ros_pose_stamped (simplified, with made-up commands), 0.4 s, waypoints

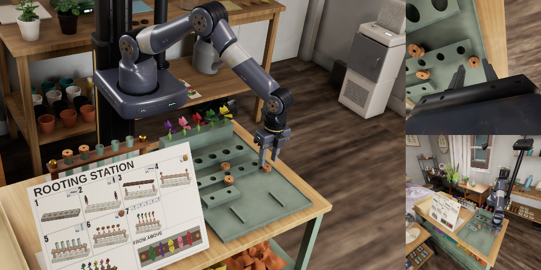R 630 196 57, 1 0 -100, 0 100 0, 42. Base. Camera 1536 -715 1019, -67 47 -58, 53 85 8
pose: {position: {x: 0.6302, y: 0.1960, z: 0.0568}, orientation: {x: -0.001, y: 1.000, z: 0.002, w: 0.004}}
gripper: {position: 0.0420}
base: {forward: 0.0000, left: 0.0000, turn_left: 0.000}

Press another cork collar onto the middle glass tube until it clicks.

pose: {position: {x: 0.6302, y: 0.1955, z: 0.0340}, orientation: {x: -0.005, y: 1.000, z: 0.006, w: 0.000}}
base: {forward: 0.0002, left: -0.0004, turn_left: 0.001}
